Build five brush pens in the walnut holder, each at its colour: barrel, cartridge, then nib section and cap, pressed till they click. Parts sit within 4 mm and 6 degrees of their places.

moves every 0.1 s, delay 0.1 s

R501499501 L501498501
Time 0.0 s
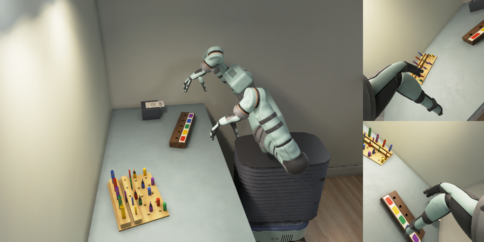C531 R514660598500600500400500498081t513490603i518589604m503590605e539645667 L541668502500600500600500502081t513510603i518411604m503410605e605677473

R502496501 L502496501
R503490501500500501500e508488502 L503491502e501493500
R504484501e514477504 L504484502500500501500e505485500
R506479502e515471505 L505478502e507478500
R505476502e514470503 L504475501e506474500
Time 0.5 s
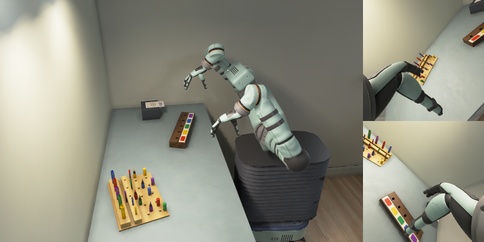C531 R514655597499600500400499498081t513490603i518589604m503590605e543639668 L542663502499600500600501502081t513510603i518411604m503410605e606674473

R502473501e515469501 L502472501e503472501
R500474501e514471500 L501473501499500501500e501473501
R499477501500500501500e511474500 L500476502e504475501
R500479501e509476500 L500478502e505475501
R501480502e508477501 L501480501500500500500e506476501
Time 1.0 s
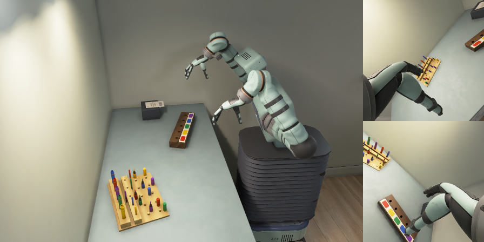C531 R515642597498600500400498498081t513490603i518589604m503590605e552622669 L542649502498600500600502502081t513510603i518411604m503410605e609659473

R501479502e508477500 L502479501e506475501
R501478501499500500500e508477499 L501478502e505474501
R500480501e507478499 L501479501e506475501
R500481502e507478499 L501479501e506475501
R500481501e507478498 L500480501e506475501
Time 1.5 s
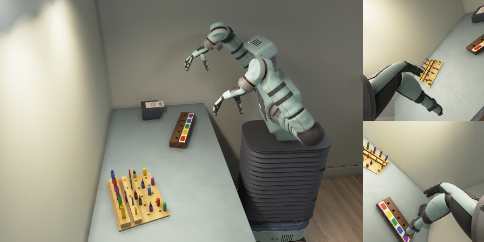C531 R515631598499600500400499498081t513490603i518589604m503590605e557608669 L543639502499600500600501502081t513510603i518411604m503410605e613646474

R500480501e507478497 L500480502e505475501
R501480501500500500500e507479497 L501480502500500500500e505475501
R500481502e506479497 L501480501e505475501
R500479502e507478497 L500478501e504474502
R500480501e507479497 L500479502500500500500e504474502
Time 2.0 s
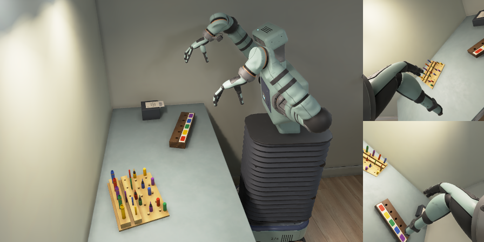C531 R515620598499600500400499498081t513490603i518589604m503590605e562596668 L542628502499600500600501502081t513510603i518411604m503410605e616632474

R500482501e506480497 L500481501e504476502
R500482501500500499500e506480497 L499481501e503477501
R499483501e505480497 L499483501500500500500e504476501
R499487502e504481499 L500486501e506477501
R500492502e503488499 L500491501e504485501
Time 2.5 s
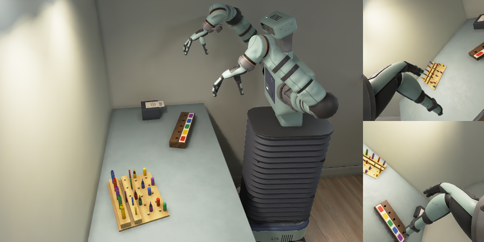C531 R514611597500600500400500498081t513490603i518589604m503590605e566584666 L541619502500600500600500502081t513510603i518411604m503410605e618618475

R500497502e501496498 L500496502500500500500e500495500
R499499501
hold
L501498501
hold
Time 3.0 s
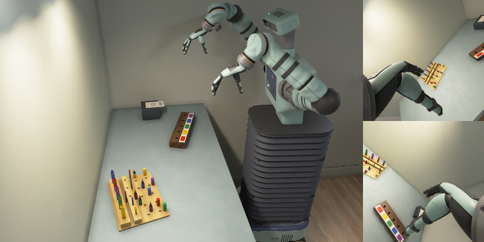C531 R513611597500600500400500498081t513490603i518589604m503590605e566581666 L540618502500600500600500502081t513510603i518411604m503410605e619615475

B500501499
B499504493
B496510481
B494517469
L503498498500500500500 B493523458
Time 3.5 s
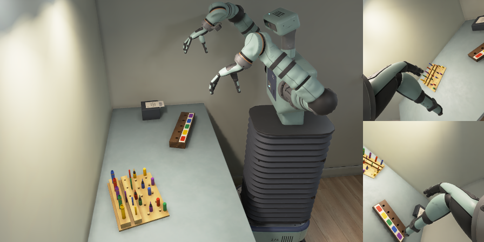C531 R514611600500600500400500502081t513490603i518589604m503590605e569580666 L538618504500600500600500498081t513510603i518411604m503410605e617615473

B491529448
B490534439
B489538432
B489540428
R501499501 B489541426
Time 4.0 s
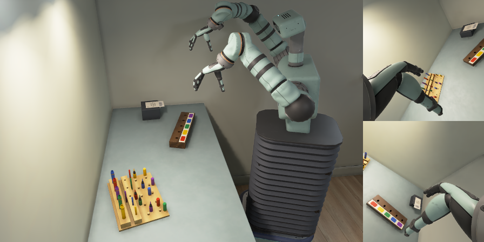C531 R521610608500600500403500524081t513490603i518589604m503590605e588580661 L522618509500600500597500475081t513510603i518411604m503410605e594615463

B488542425
B488541426
B489538431
B490535437
B491530445
